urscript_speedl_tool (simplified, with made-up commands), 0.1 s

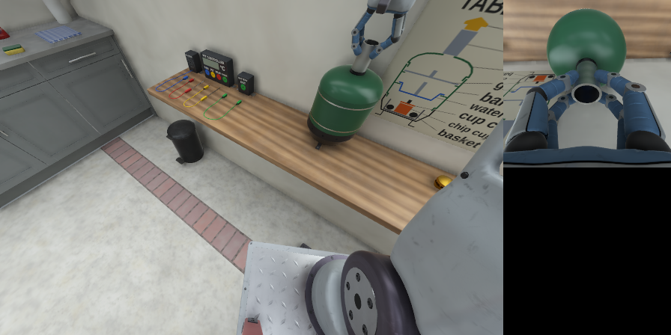R 328 206 551, 11 98 14, -81 0 59, 21, tips 19 -19 146, 18 18 146, -18 19 146, -18 -20 146. Camera 559, 0 82 57, 100 0 0

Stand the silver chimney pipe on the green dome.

speedl(in_tool([-0.001, 0.003, 0.019, 0.00, 0.00, 0.00]), a=5)
rq_move(242)
set_thumb([0.000, 0.000, 0.000])
set_index([0.000, 0.000, 0.000])
set_middle([0.000, 0.000, 0.000])
set_ring([0.000, 0.000, 0.000])
